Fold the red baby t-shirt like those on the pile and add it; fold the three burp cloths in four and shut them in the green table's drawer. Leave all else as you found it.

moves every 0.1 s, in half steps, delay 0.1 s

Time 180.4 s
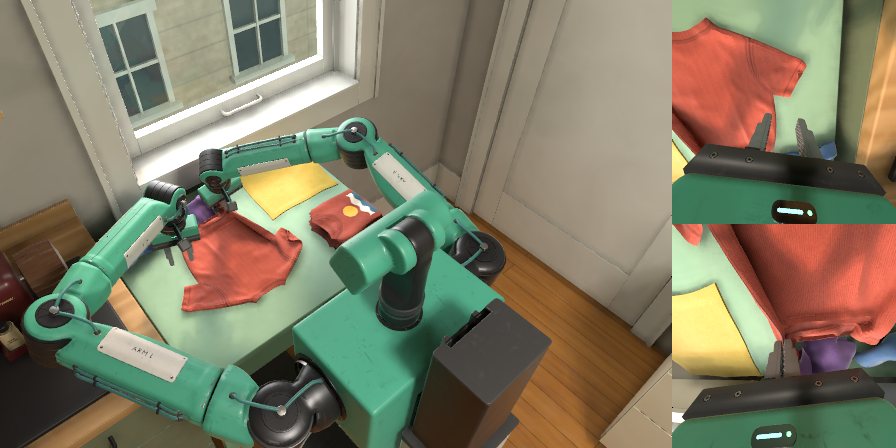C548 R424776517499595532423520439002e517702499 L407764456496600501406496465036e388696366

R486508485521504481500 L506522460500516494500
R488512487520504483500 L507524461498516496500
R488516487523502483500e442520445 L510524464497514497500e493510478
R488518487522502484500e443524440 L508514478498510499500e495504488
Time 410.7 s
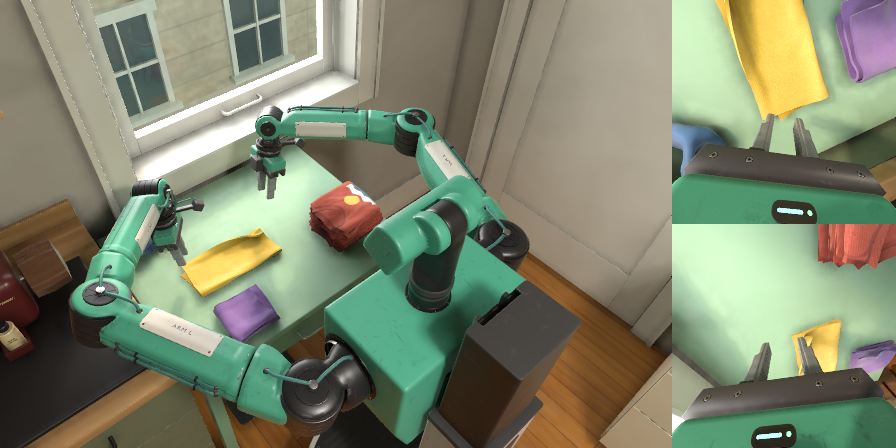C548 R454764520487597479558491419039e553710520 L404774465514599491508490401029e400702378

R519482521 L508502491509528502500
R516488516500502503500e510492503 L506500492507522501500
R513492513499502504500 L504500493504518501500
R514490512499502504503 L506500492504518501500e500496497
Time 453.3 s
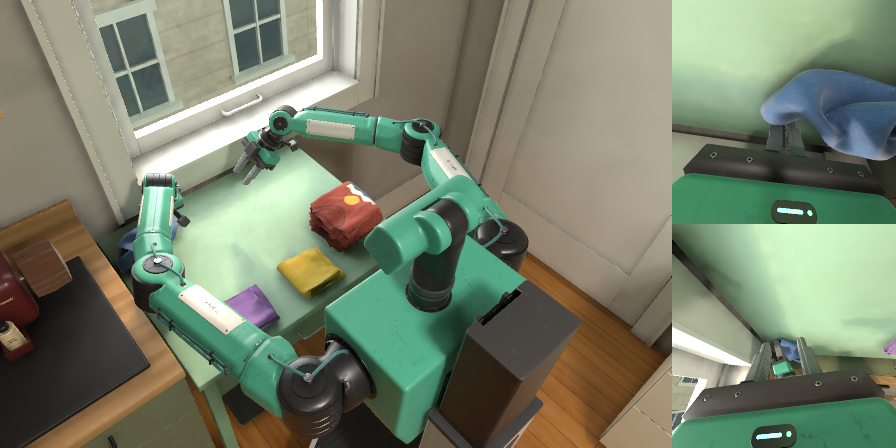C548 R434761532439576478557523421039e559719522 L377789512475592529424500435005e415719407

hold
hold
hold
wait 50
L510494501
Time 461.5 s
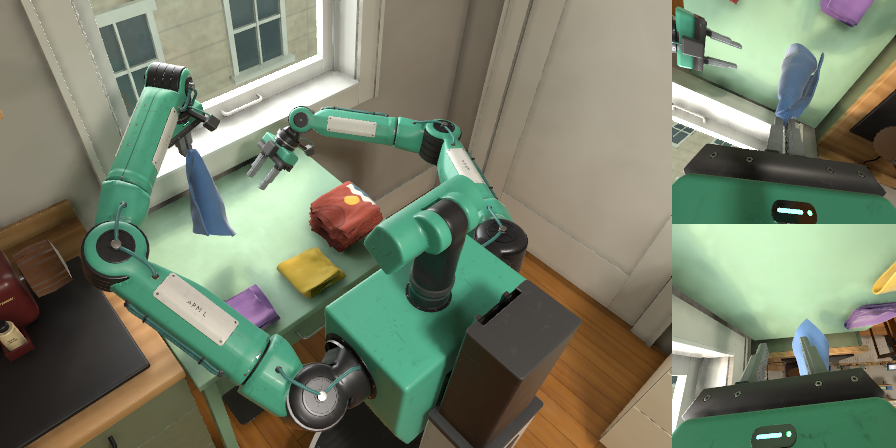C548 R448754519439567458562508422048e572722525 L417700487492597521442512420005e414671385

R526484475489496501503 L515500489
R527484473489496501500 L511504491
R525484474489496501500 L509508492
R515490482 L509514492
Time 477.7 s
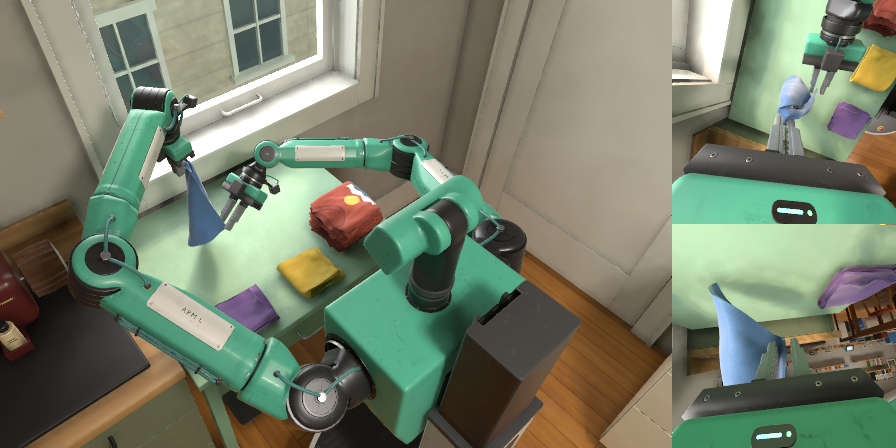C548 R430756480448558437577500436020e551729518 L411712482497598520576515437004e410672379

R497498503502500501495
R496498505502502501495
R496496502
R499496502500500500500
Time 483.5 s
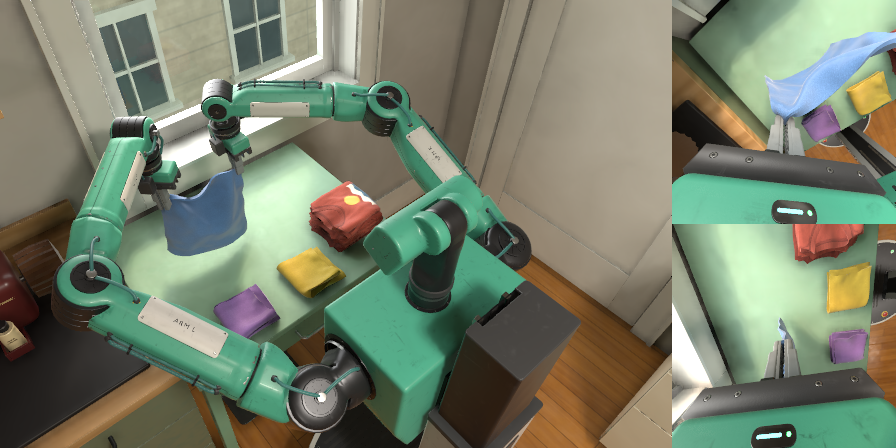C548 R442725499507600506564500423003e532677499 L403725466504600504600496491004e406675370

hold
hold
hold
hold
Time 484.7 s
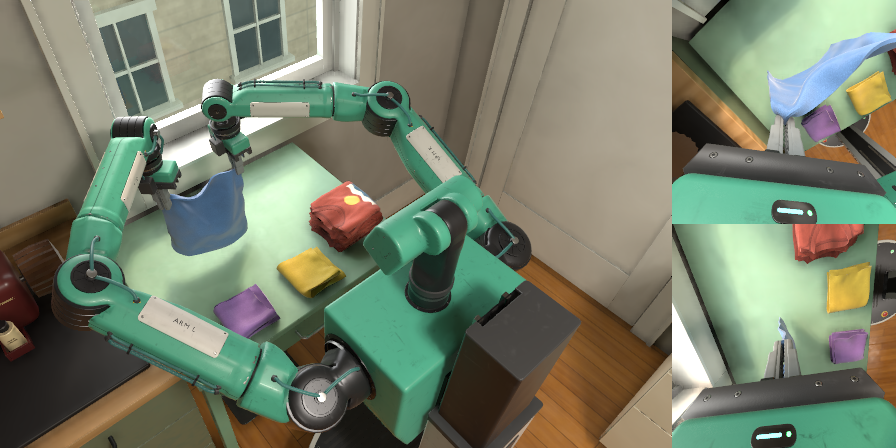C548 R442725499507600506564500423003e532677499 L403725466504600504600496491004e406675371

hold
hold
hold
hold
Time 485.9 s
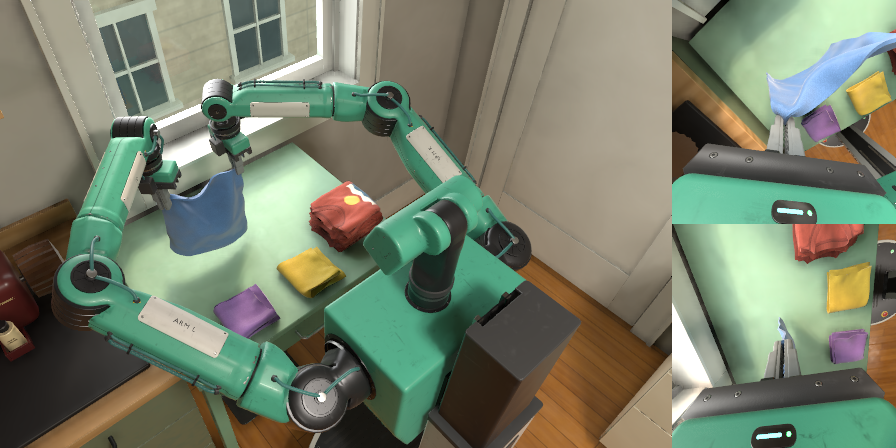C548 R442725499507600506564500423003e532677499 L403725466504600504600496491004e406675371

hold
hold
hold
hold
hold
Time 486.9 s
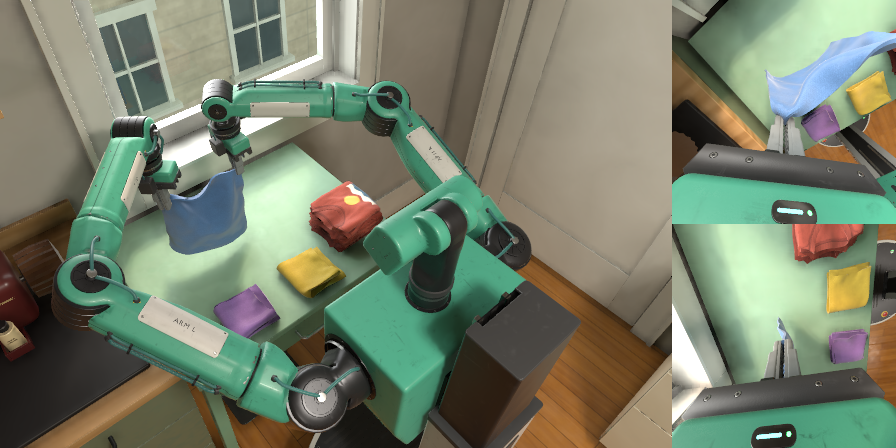C548 R442725499507600506564500423003e532677499 L403725466505600502600496492004e406675371

R516500487 L513498485493490499500
R515500489 L512498486493490496500
R515500489 L512498486493490496500
R515500489 L512498486491490498500
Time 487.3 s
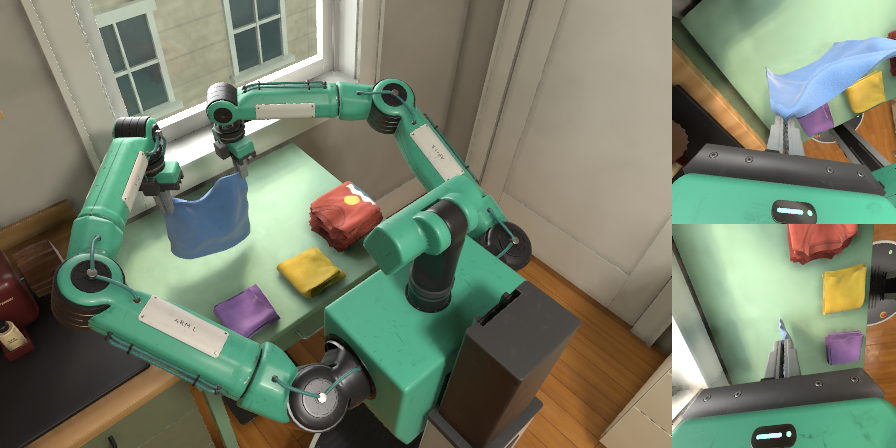C548 R445725497506600506564500423003e534676500 L405725463506600498600494499004e406674370

R515500489 L512496486493492499500
R515500489 L512496486494492498500
R516500487 L513498485493490496500
R516500487 L513498485493490496500
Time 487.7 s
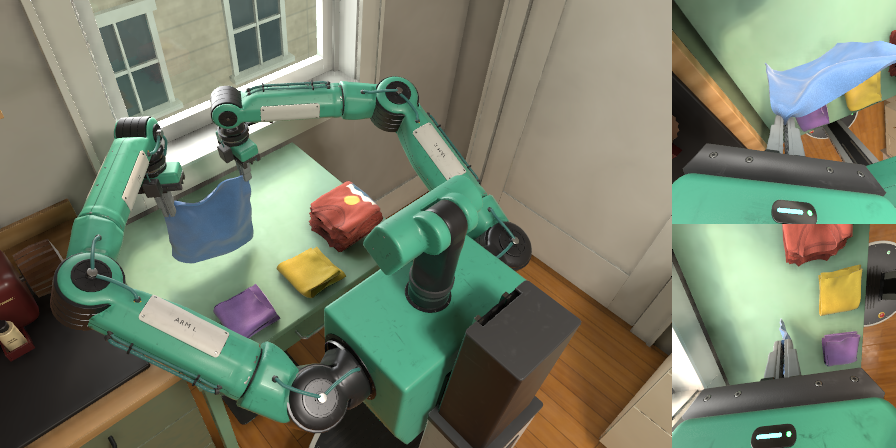C548 R447726494506600506564500423003e537676502 L407724460508599494600492506004e406673370

R515500489 L512498486493492499500e505494504
R515500489 L512498486493492499500e505492504
R516500487 L513496487493490496500
R515500489 L512496486493490496500
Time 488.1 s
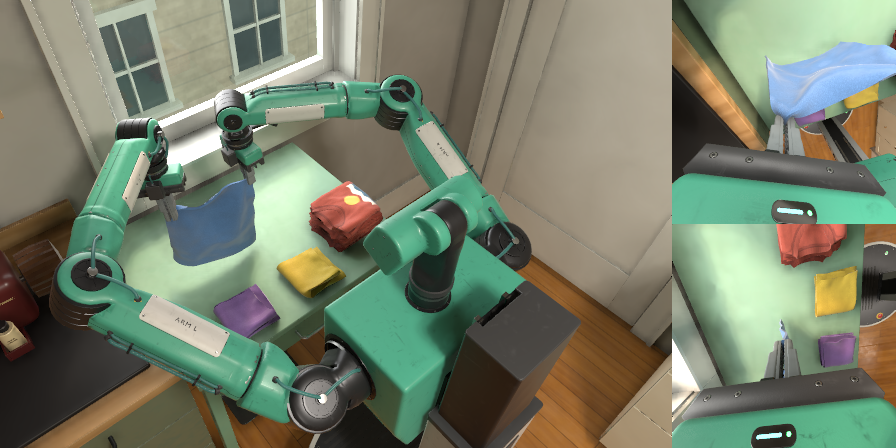C548 R450726491506600506564500423003e539676503 L410725457511599488599491514004e407672369

R513500487e503496500 L510498485491490498500
R515500489 L512498486491490498500
R515500489 L512498486494492498500
R515500489 L512498486494492498500
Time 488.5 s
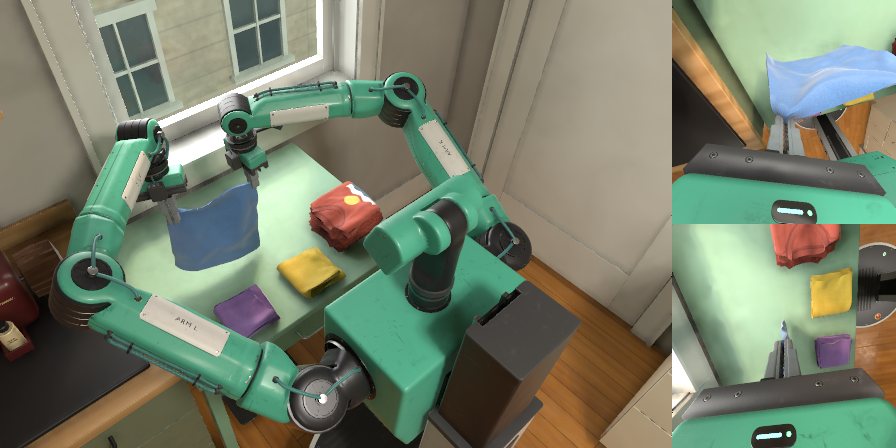C548 R453727489506600506564500424003e541674504 L411725454514598483597490523004e407671369

R516500487 L513498485493490496500
R516500487 L513498485491490498500
R515500489 L512498486493492499500
R515500489 L512496486494492498500
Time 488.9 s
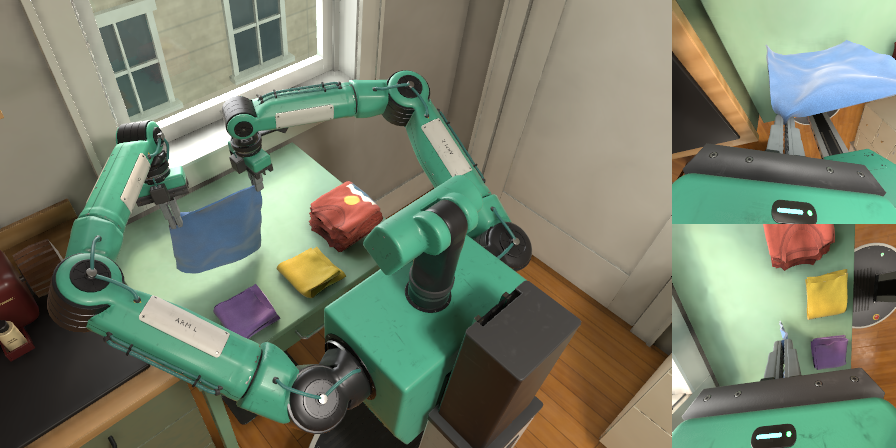C548 R455727486506600506564500424003e543674505 L413725451517596479595489530004e407671368

R515500489 L512496486494490498500
R509500492 L508498491496494499500
hold
hold
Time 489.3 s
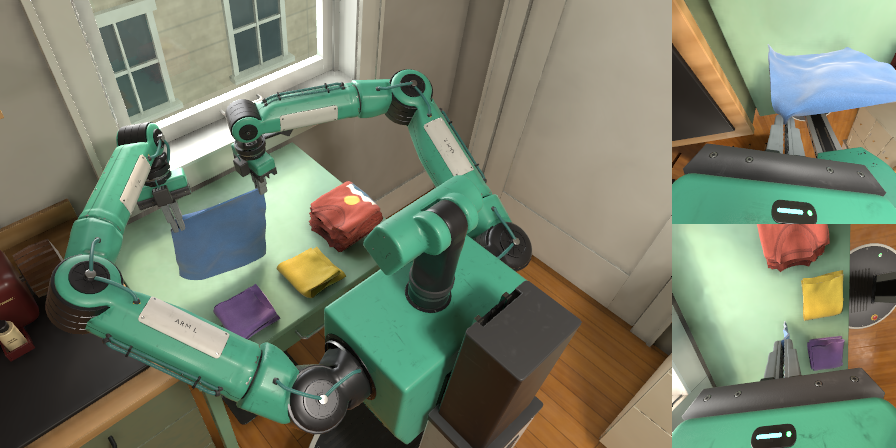C548 R457728484506600506564500423003e544674505 L415724448520595477593489536004e407671367

hold
hold
hold
hold
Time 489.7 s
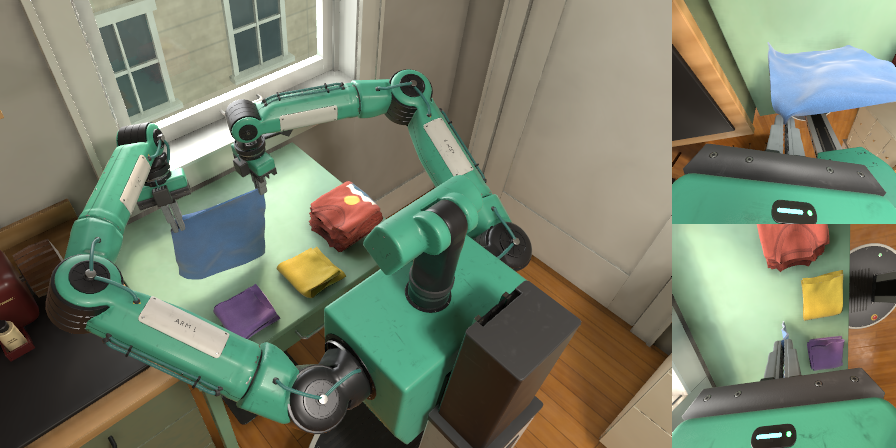C548 R457728484506600506564500423003e544674505 L415725448520595477593489536004e407671367

hold
hold
hold
hold
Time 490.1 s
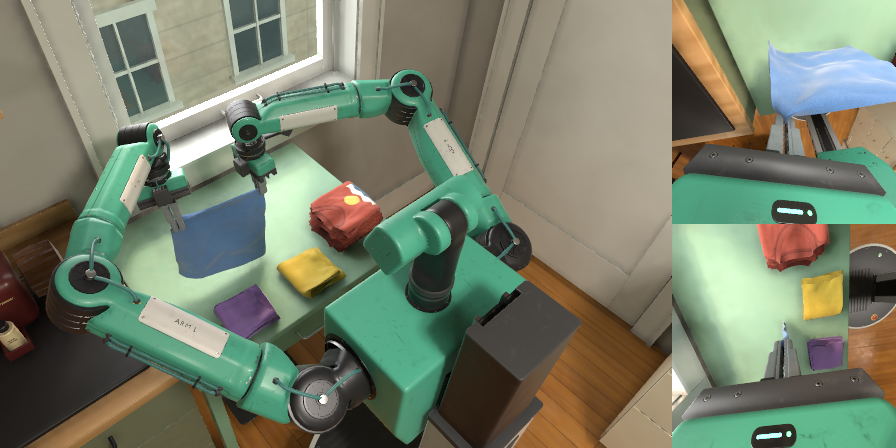C548 R457728484506600506564500423003e544674505 L415724448520595477593489536004e407671367

hold
hold
hold
hold
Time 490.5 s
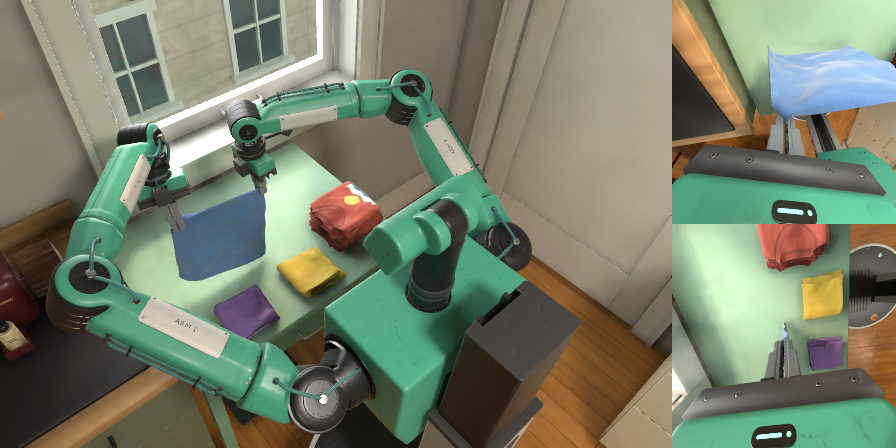C548 R457728484506600506564500423003e544674505 L415724448520595477593489536004e407671367

hold
hold
hold
hold
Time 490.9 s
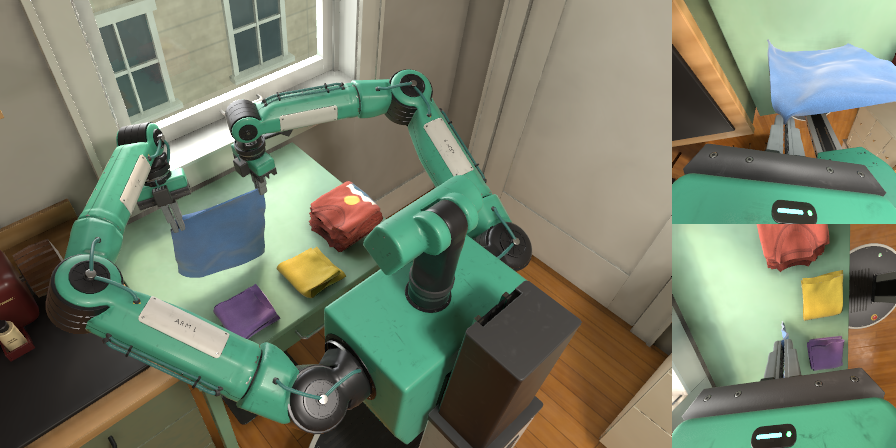C548 R457728484506600506564500423003e544674505 L415724448520595477593489535004e407671367

hold
hold
hold
hold
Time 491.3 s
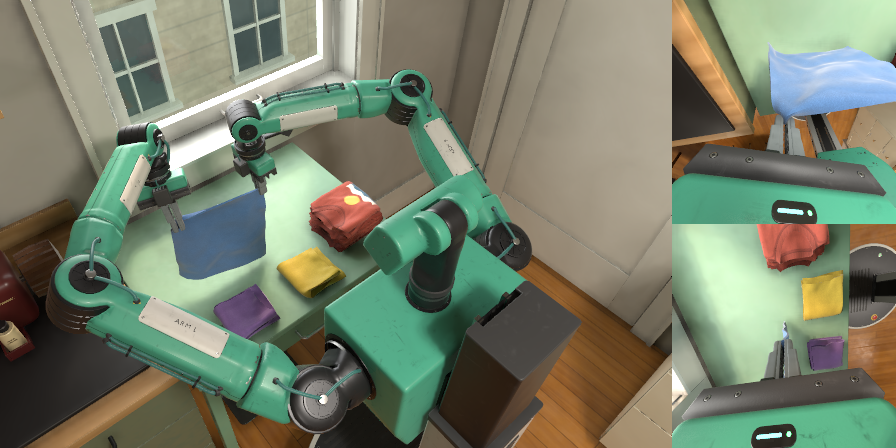C548 R457728484506600506564500423003e544674505 L415724448520595477593489535004e407671367

hold
hold
hold
hold
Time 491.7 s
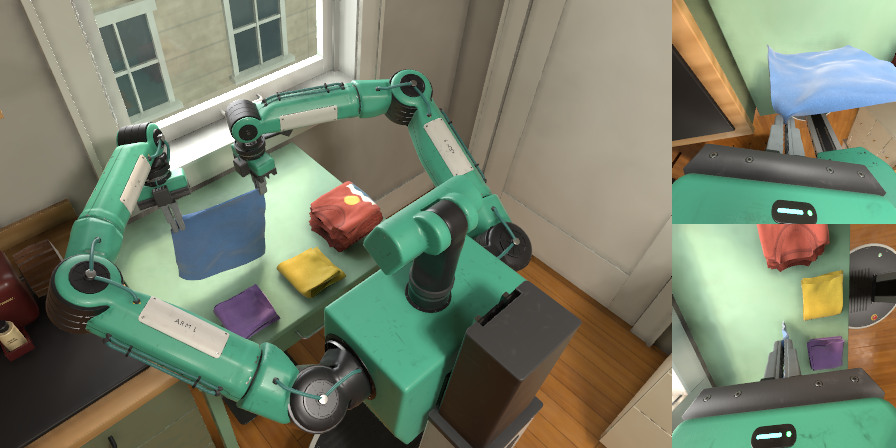C548 R457728484506600506564500423003e544674505 L415724448520595477593489536004e407671367

hold
hold
hold
hold
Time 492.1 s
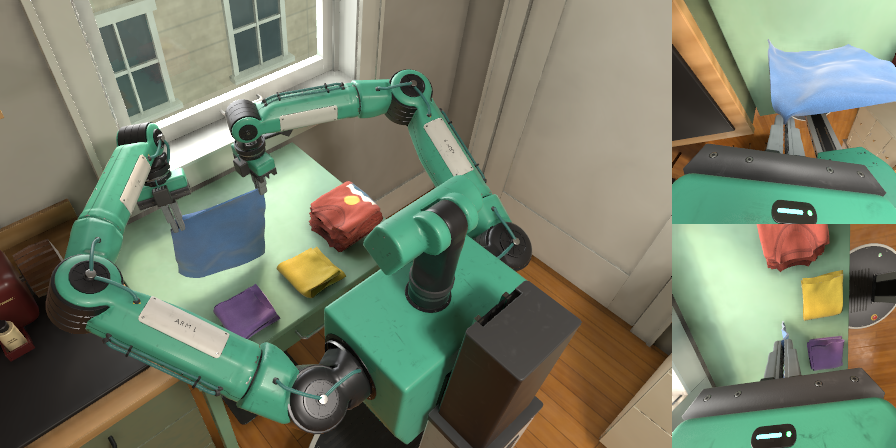C548 R457728484506600506564500423003e544674505 L415724448520595477593489536004e407671367

R498500506498500499500 L499506504
R493504512497500497500 L494514510
R490508515495500496500 L491520514
R489510517 L490520515
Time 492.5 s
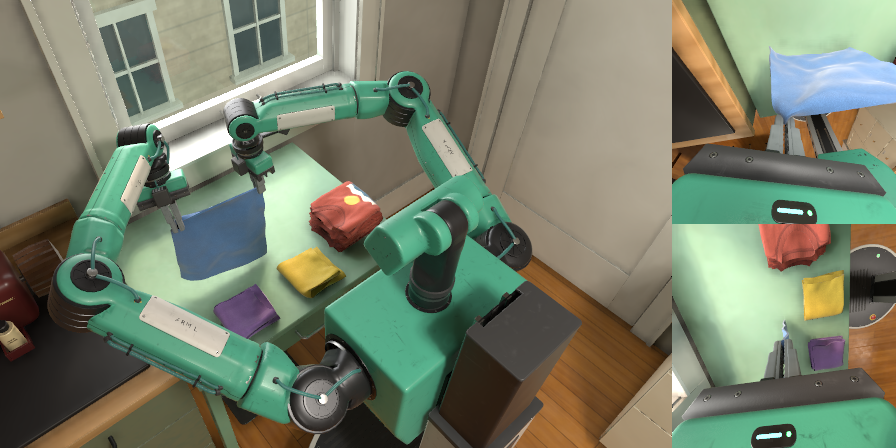C548 R456728486507600504564499423003e543675505 L414726449520595476593489536004e407672368

R489510517497500497500e482508493 L490520515
R489512517497500497500e480510493 L487520515
R485514518 L486522517
R485518521497500497500 L486524520
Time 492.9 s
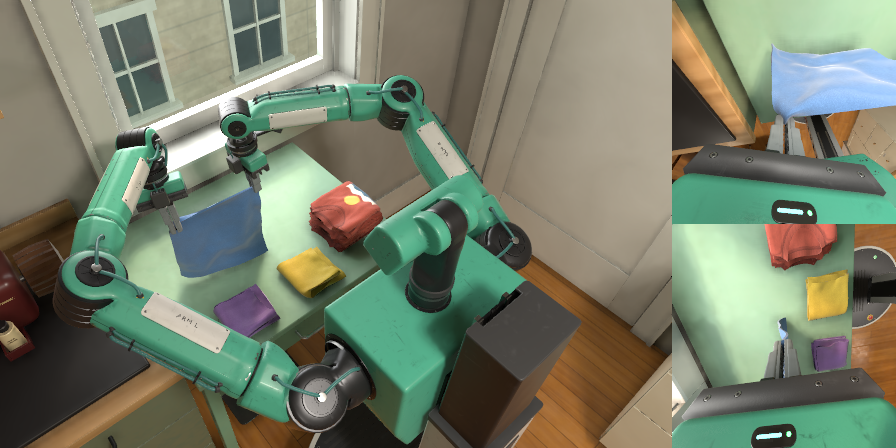C548 R453731490510599501564494424003e540677504 L411732453520595476593489535004e406675372

R484520523 L486528523502500501500
R482524524497500497500 L484528523503502503500
R481528526497502497500 L482528524
R481528526 L481528526504502501500
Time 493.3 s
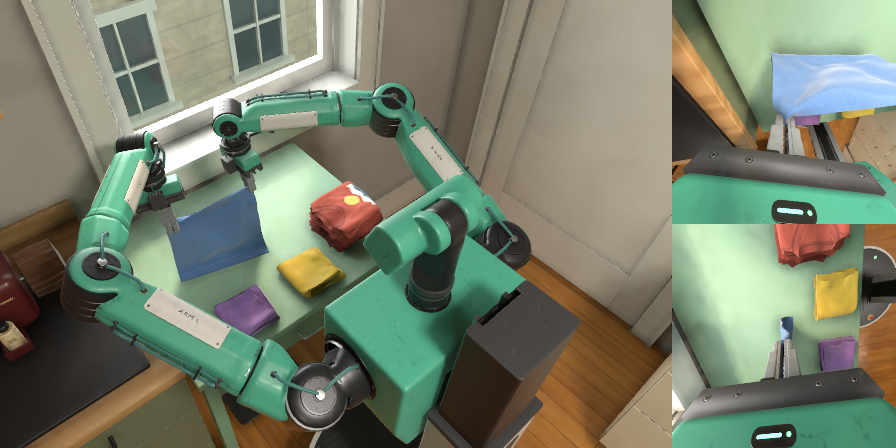C548 R448737495513599499564491424003e535682504 L407738458519595477593490535004e406678377

R481528526498500499500 L481530526504502501500
R479528525 L482530524503504503500e507518532
R479530525 L483530527503504503500e509518533
R481530526 L481530529505504504500e506524534
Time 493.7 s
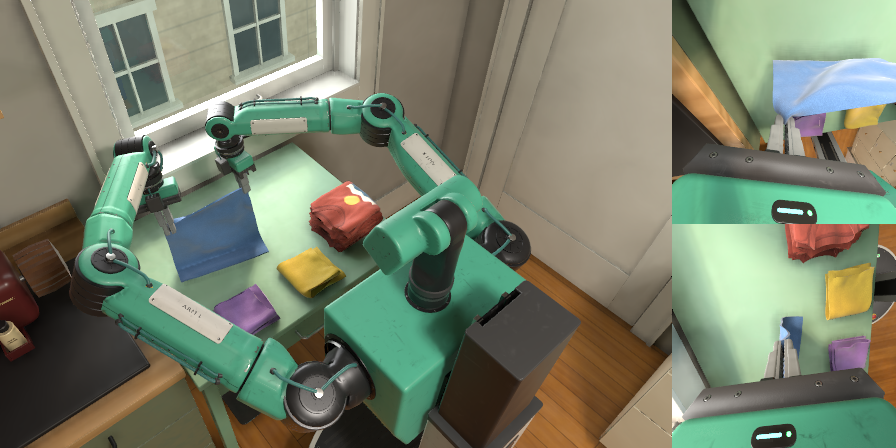C548 R443743501514599498564489424003e530687502 L402745464518596479594490532004e407682382

R480532527502500501500 L480532527506504505500e504524529
R478534526503500503500 L481532526507504504500e504524529
R480532527 L481532526507504504500
R481532526502500504500 L480532527506504505500
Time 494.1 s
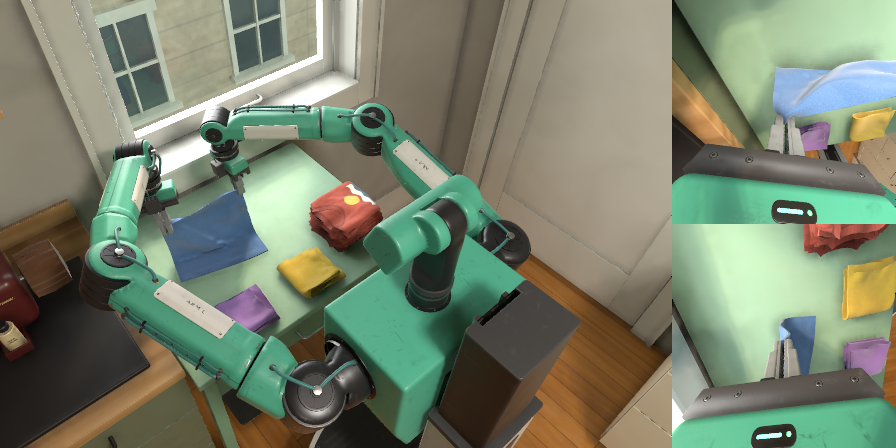C548 R438751507513599499564491423003e525693500 L397752470515597482595490529004e408686388

R481530526 L481528526506504505500
R484526523503500503500 L484526523509504505500
R485522518505500504500 L485524521509506505500
R486520520505500504500e477516481 L485520518508506506500
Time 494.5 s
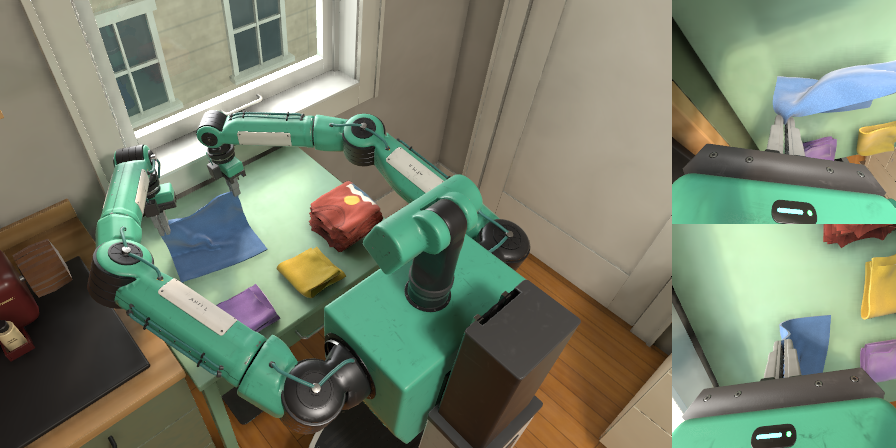C548 R434757512511599500564493423003e521698497 L393759475512598487596492525004e408691392

R486520520505500504500 L487518518508506506500
R486516517506500505500 L487516518508506506500
R490516515506498505500 L489514517508506506500
R491512514506498505500 L491512514508506506500
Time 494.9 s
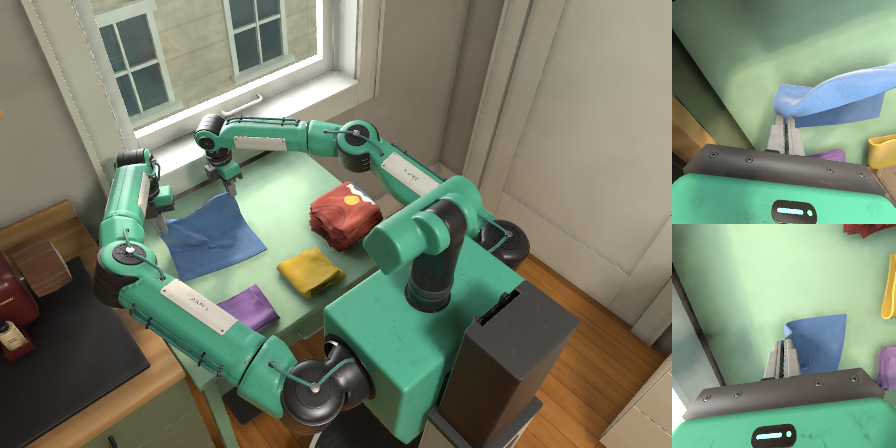C548 R430762516508600504564497423003e517701495 L389764480507599492598495520004e409694394

R496506507 L495506506
hold
L503498500502500501500
hold
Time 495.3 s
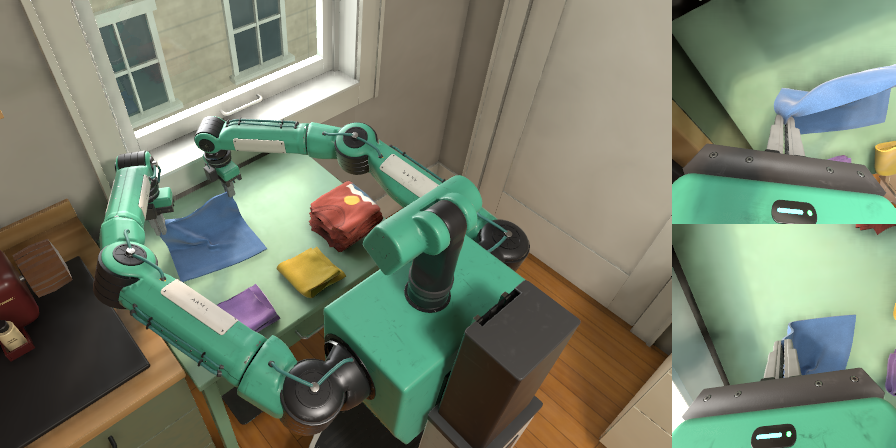C548 R429764518507600506565500424003e517702494 L388765481505600494598496518004e409695394

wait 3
R504498498
hold
R506498499
hold
hold
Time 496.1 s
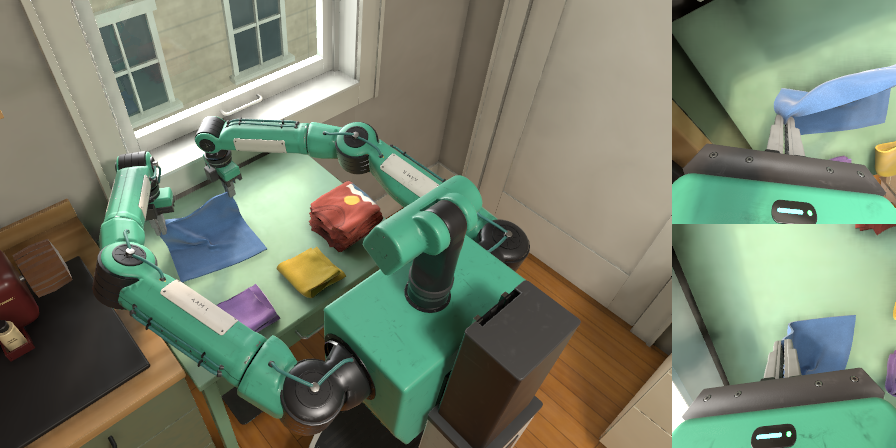C548 R429764518507600506565500424003e517702495 L388765481504600495598497518004e409695394

hold
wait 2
R510500488505502504500 L508498491500504500500
R519502477508504506500 L513500485500508503500
R525502476509504508500 L514500480499510504500
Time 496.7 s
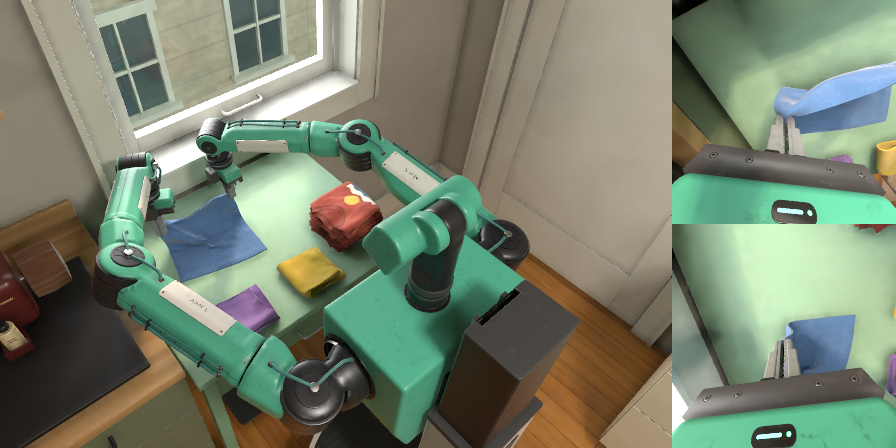C548 R430764516505600508564503423003e519701496 L389765480504600495599497516004e408694393

R523502475509502508500 L515502482499510504500
R522504474509502508500 L513504482499508502500
R522506474509504508500e526484516 L514504480499508502500
R522506477511504509500e523482514 L514504480499510502500
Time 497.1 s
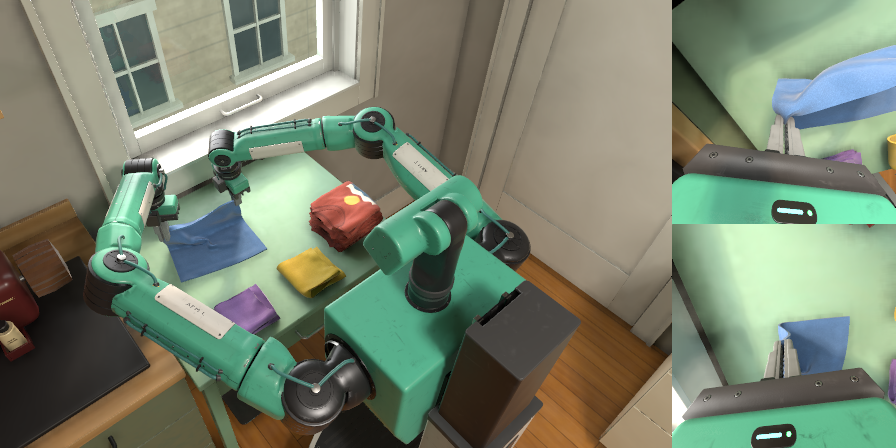C548 R435765511500599515562512422003e527697502 L391767476502600494600499509004e406693389

R522508474511504509500e519484511 L514506480499510502500
R522510474511504509500 L515510479497510503500
R521512475512504510500 L515512479496508502500
R522516474512504510500 L512514479496508502500
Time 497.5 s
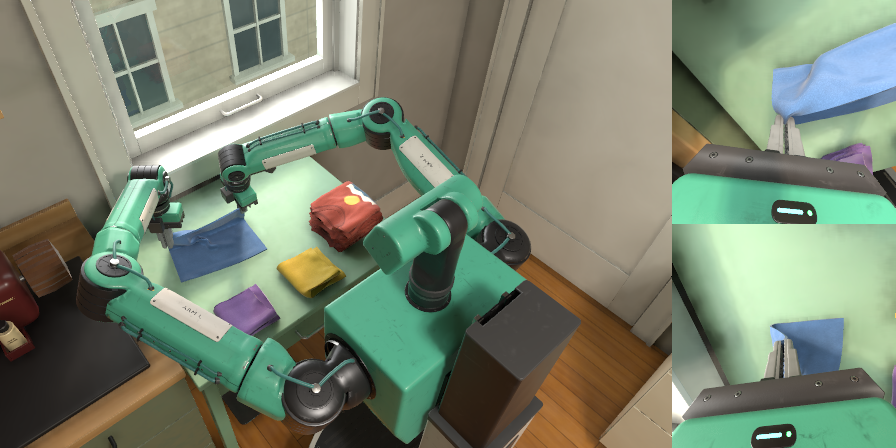C548 R439767506493597524558523422003e532692505 L394769472499600492600501502004e405692385

R521516475514504509500 L512516479497510500500
R521516475514502509500 L515518479497510500500
R519516477514502509500 L515518479496508502500
R519520477512502510500 L514518480496510502500
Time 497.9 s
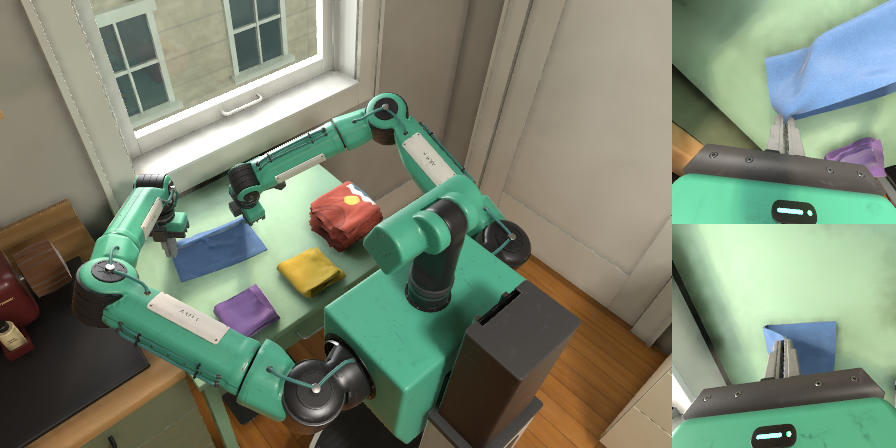C548 R443771500487593534554535424003e534690506 L397773467498599490600501495004e404692383

R519520477514502512500e495492493 L514518480496510499500e500502500
R519522480515502510500 L514522480496510499500
R518522479515502510500 L515522482497510500500
R517524480514502509500 L514522483497508500500
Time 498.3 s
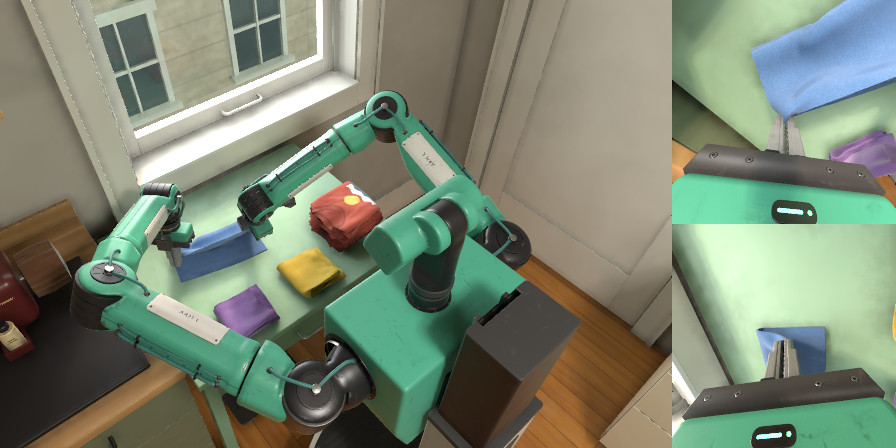C548 R446776496481588544550547427003e534687505 L399778463497599487599501487004e403692382

R514524483512502507500 L513520485497508500500
R513522485510500506500 L510520488497508500500
R512518489509500505500 L509518489497506500500
R511514491508500506500 L508514491499504502500
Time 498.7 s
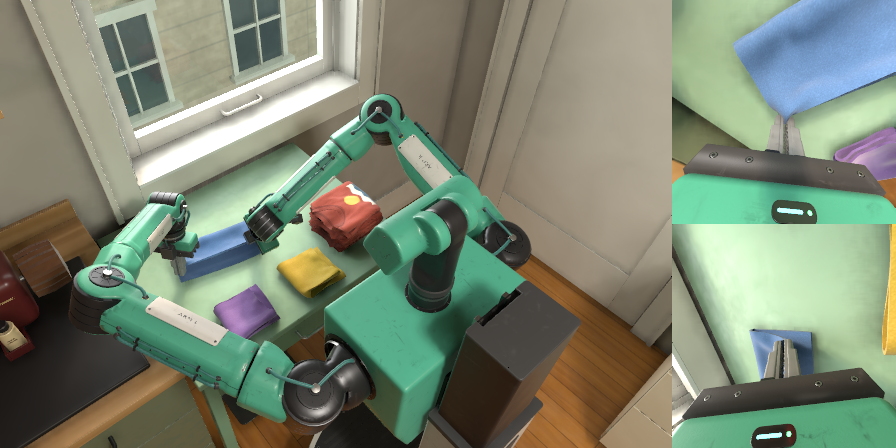C548 R449781492476582551547556432003e532688504 L401783460497599485598501481004e402694381

R508514491506500505500 L506514492499504502500
R506514492506500505500 L505514494499504502500
R507514495506500502500 L504512495499504502500
L505506497
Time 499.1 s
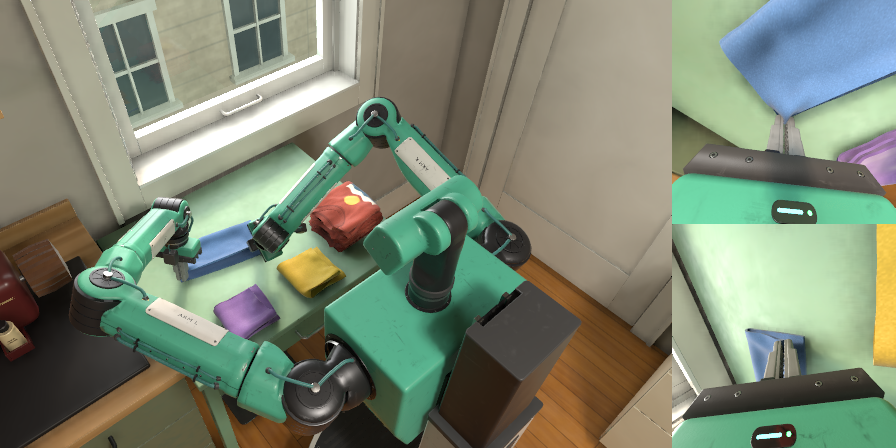C548 R450785490473579555544561434003e530690503 L402786459495599484598501478004e402696381

hold
hold
hold
R502498501499500502507e498500499 L500498500500500500508
R500496503499500502513 L500500500500500500518
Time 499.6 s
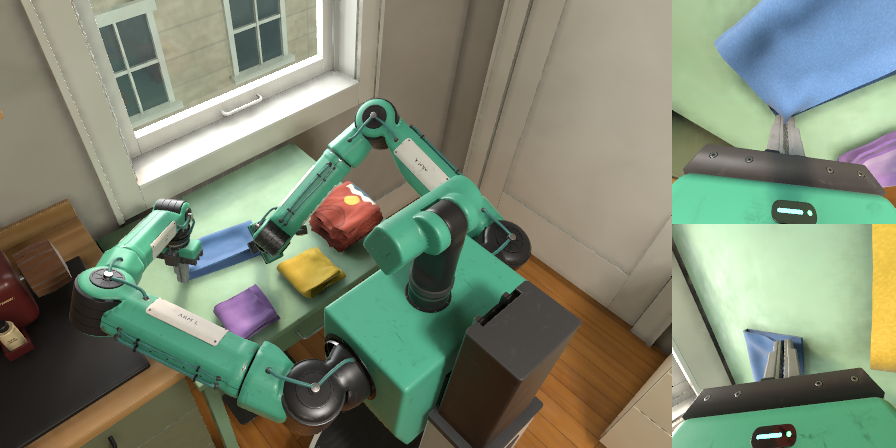C548 R450785490473579556545562435003e529691503 L403787459495599484597501478004e402696381

R499494504500500500500 L503500500
R499496504500500500506 L503498500500500500508
R499496504
R500496503
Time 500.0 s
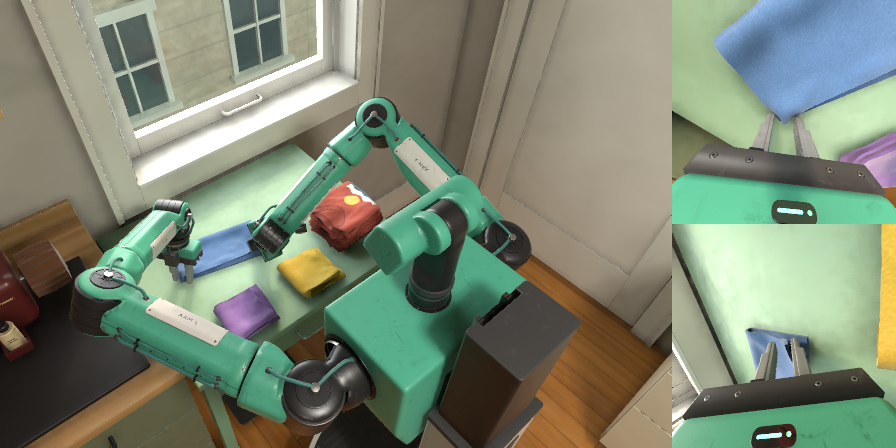C548 R449784491473578556544562435022e530690503 L402787459495599484598501478030e402696381

R505496497 L501492493
R510494488 L500486487500500500503
R514490483 L500482487
R513488485 L501480490
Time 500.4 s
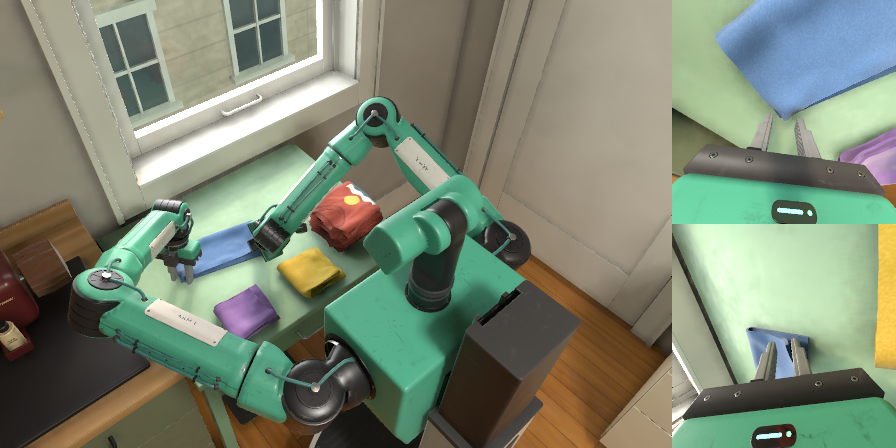C548 R450784490473579556544562435022e530689503 L402786457495599484597501478033e402695379

R513486487 L501480496502496501500
R514486486 L500480500503492500500
R514480486498500499500 L499480504506486499500
R515476489495500496500 L498478506508480499500
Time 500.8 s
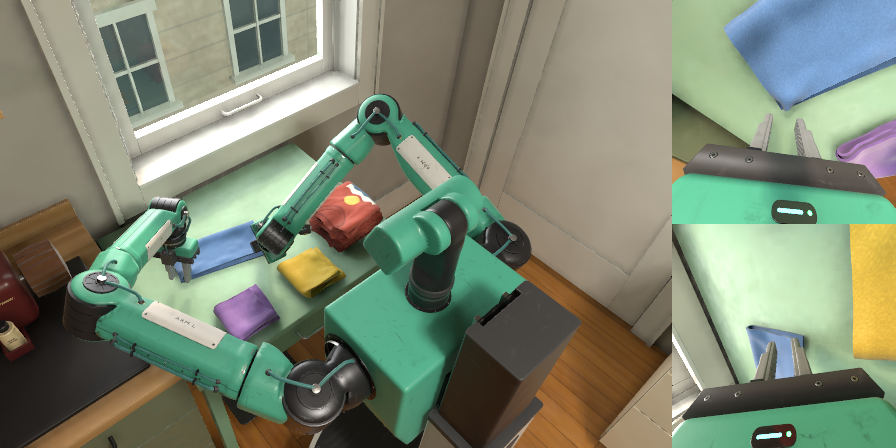C548 R452781487473578556544562435022e531687503 L402782456496599485598501481033e401694377

R515468489494500495500e514478502 L495478509511474499500
R516464490490500494500e519476503 L495476512513470500500
R514466493490500494500 L495480512511472499500
R511470496491500495500 L497484510510476498500
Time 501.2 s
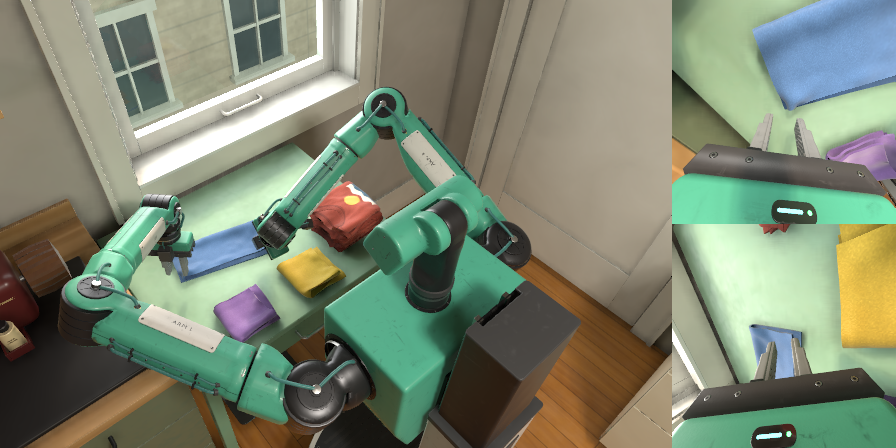C548 R455775485476582552546557432022e534682503 L400778458498600493600501499033e401692374

R509474495492500494500 L497488510508478499500
R509478495494500495500 L496486507508480499500
R507484498 L499490504506488499500
hold
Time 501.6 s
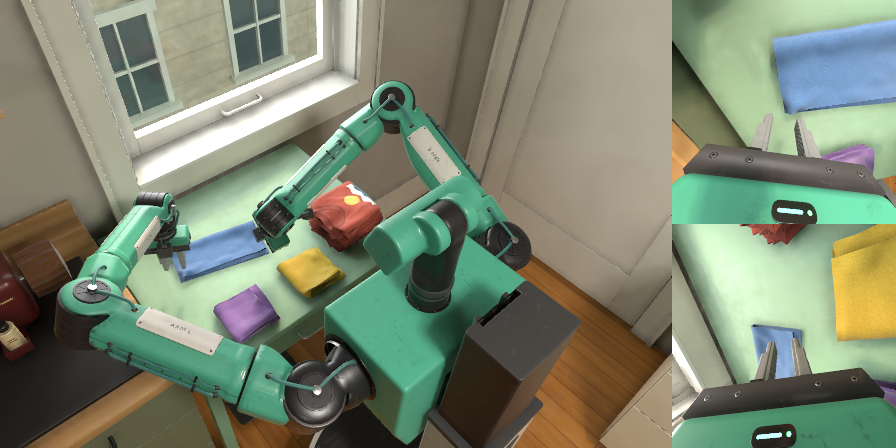C548 R457770484479586547549551429022e537680504 L399775461500600499599500516033e400692371

hold
hold
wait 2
R502500501
hold
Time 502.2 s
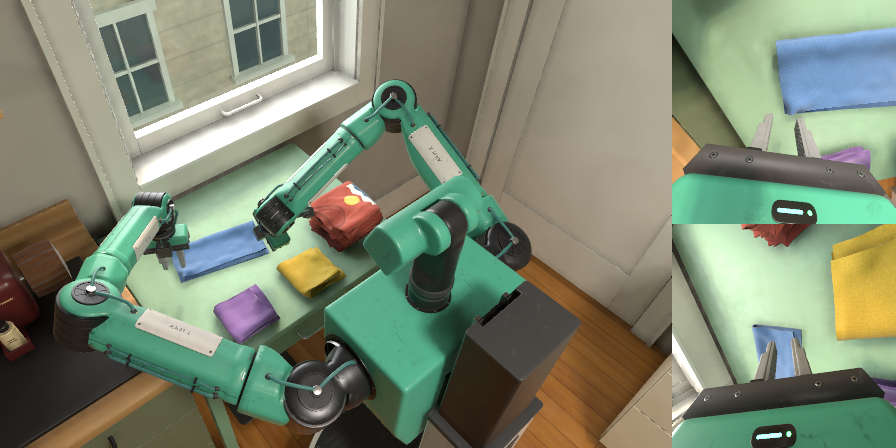C548 R457769484479586546549550429022e538679504 L399775461501600500598499518033e400692371

hold
hold
R508474496497500497503 L502504507501494498500
R514452496495498496505 L500512516501488496500e505506522
R518444497495498496500 L497516519501486496500e504514527
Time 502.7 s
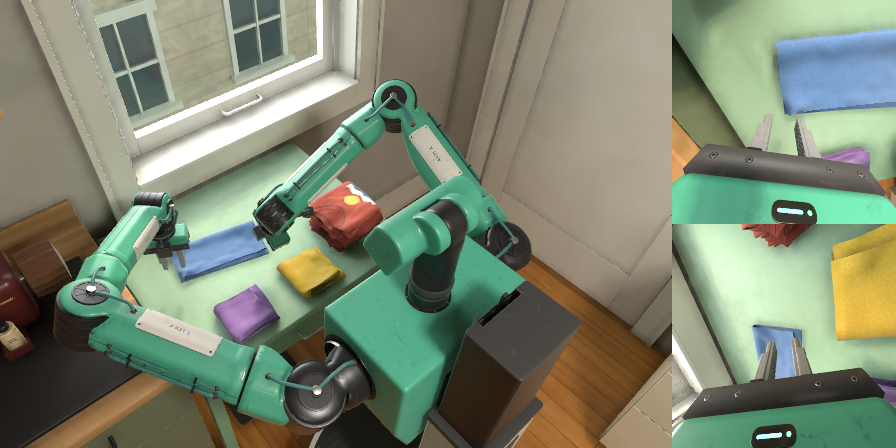C548 R457768484480587546549549428025e539679504 L399775461501600501598499519033e400692371

R524450499494498498503 L497514519501486496500e502518523
R528454500494496498500 L497514519502484494500e502520523
R531458503495496496503 L499514520502484494500
R542462506494494498500 L497514519502486494500
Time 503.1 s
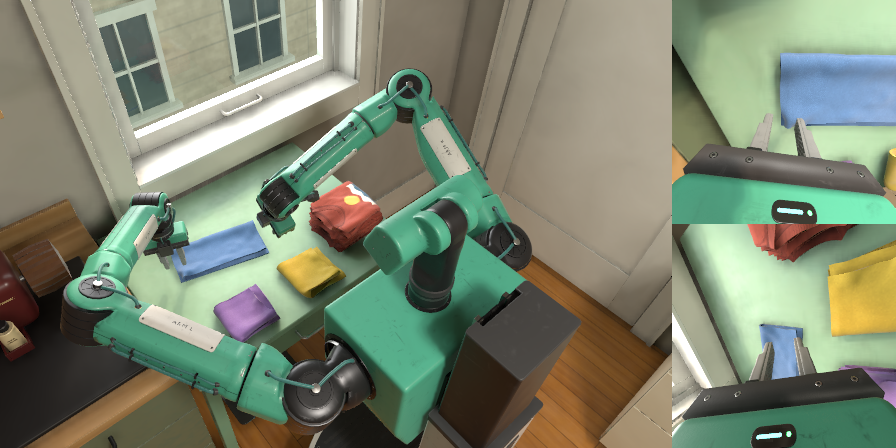C548 R462757483481589542552545427030e546673506 L398779466505600502595495530033e401695376

R552462512491494498500e563486521 L497514519502486494500
R566466521490494499500e582488527 L497514519502486494500
R578466528490492499505e601498532 L499512517503486497500
R587470533489490501500e612510531 L501508511501490498500
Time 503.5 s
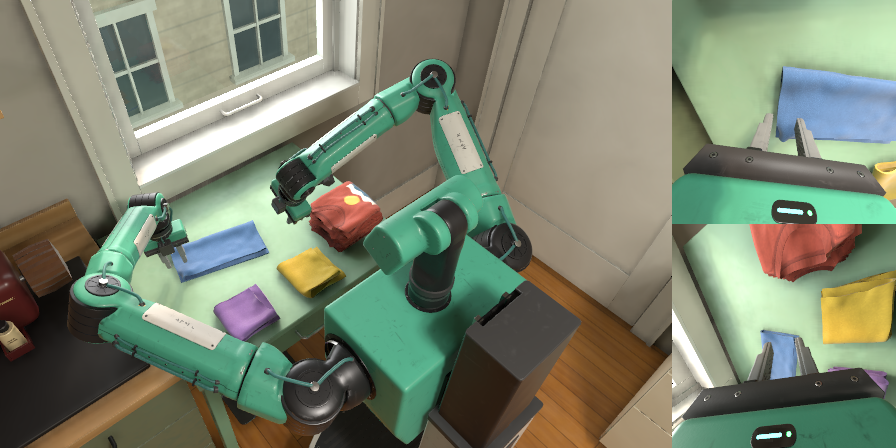C548 R472749486480591536556541427033e560669510 L397783470510599504591490540033e401698379

R590474536489492501500e619514526
R587478536492494501500e614518520
R584484534494496498503e605522515
R581490531e593522507
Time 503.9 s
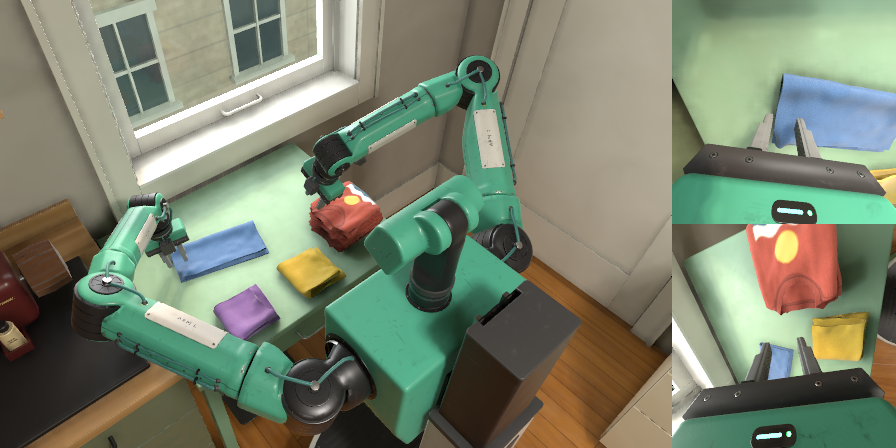C548 R491743494477593528560536428038e586671516 L397784471510599505589489544033e401699380

R575494529497500497500e587522502
R572494529497500497500e582524498
R572494529497500497503e582526495
R572496529
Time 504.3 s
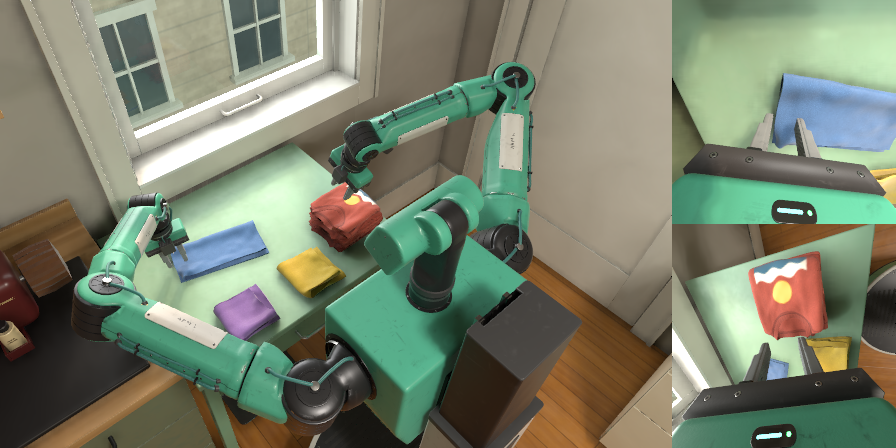C548 R508742501478594525561533428041e607676517 L397784471510599505589489544033e401700380

R571496528500500497500
R571496528
R565498525498500499500
R541500516
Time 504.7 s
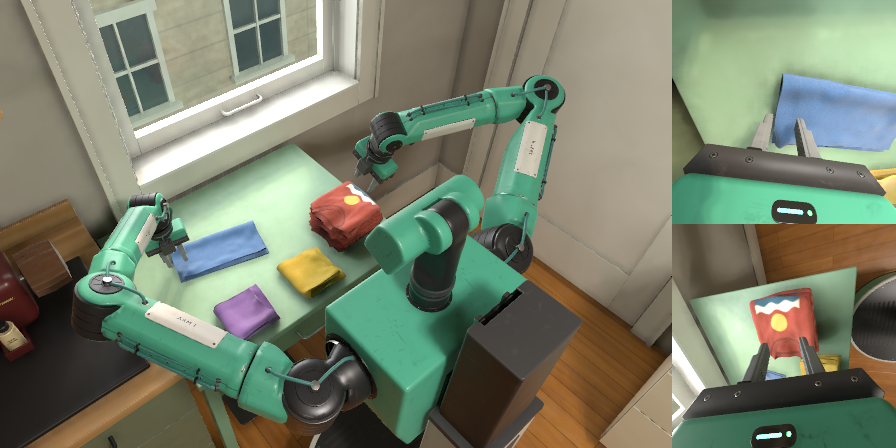C548 R523741508480595524561532428044e625684515 L397784471510599505589489544033e401699380

R516498506
R501498498
hold
hold
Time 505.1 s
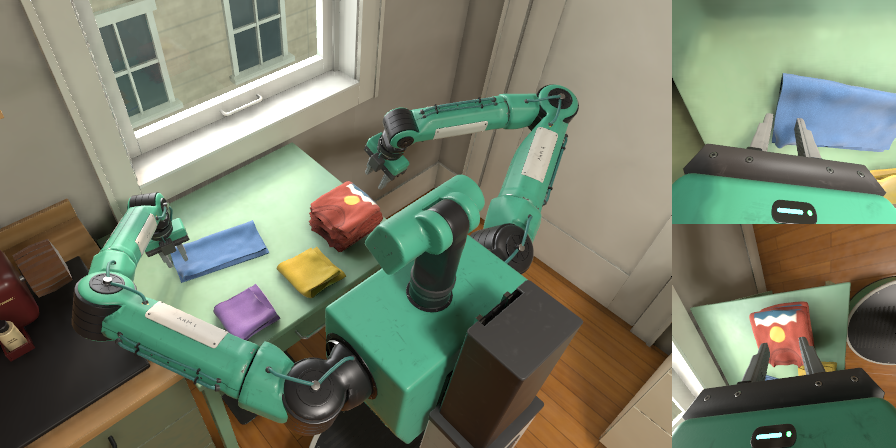C548 R529741510480595523562531428044e632688513 L397784471510599505589489544033e401699380

hold
R500498497 L500496497
R498496496
hold
